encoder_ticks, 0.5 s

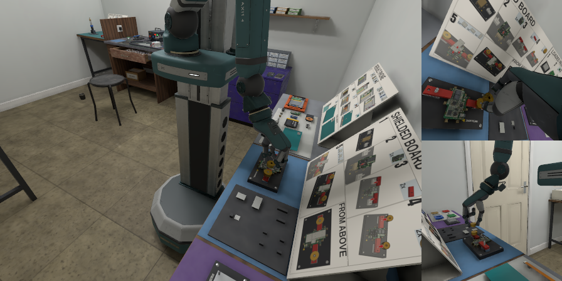R joints -65 43 128 -28 -1, 248 430 83, 1 1 -100, 42 91 1, 9, tips 15 31 124, 15 65 125, 7 44 63. Torso joints 768. Base. Camera 742 462 483, -73 -35 -58, -46 89 4
1313,2534,3502,1727,2040,9,15,31,124,15,65,125,7,44,63,768,0,0,2048

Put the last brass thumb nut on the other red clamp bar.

1225,2536,3538,1689,2043,0,16,40,121,17,55,123,7,44,63,768,0,0,2048
